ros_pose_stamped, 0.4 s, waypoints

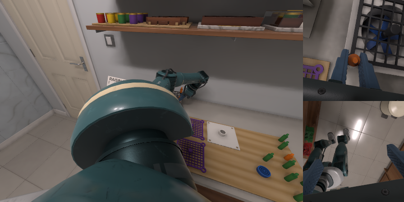R 284 -304 478, 0 0 -100, 0 -100 0, 110. L 381 668 104, -42 26 -87, 54 84 0, 18. Base. Head 77 38. Camera 49 84 590, 18 77 -62, 97 -22 0
right_pose: {position: {x: 0.2844, y: -0.3045, z: 0.4778}, orientation: {x: -1.000, y: 0.001, z: 0.000, w: 0.000}}
right_gripper: {position: 0.1100}
left_pose: {position: {x: 0.3810, y: 0.6676, z: 0.1045}, orientation: {x: -0.272, y: -0.928, z: -0.069, w: 0.245}}
left_gripper: {position: 0.0182}
base: {forward: 0.0000, left: 0.0000, turn_left: 0.000}
head: {pan: 1.346, tilt: 0.664}

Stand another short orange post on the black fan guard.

left_pose: {position: {x: 0.3811, y: 0.6675, z: 0.0975}, orientation: {x: -0.274, y: -0.927, z: -0.070, w: 0.245}}
left_gripper: {position: 0.0000}
base: {forward: -0.0001, left: 0.0001, turn_left: 0.000}
head: {pan: 1.344, tilt: 0.664}
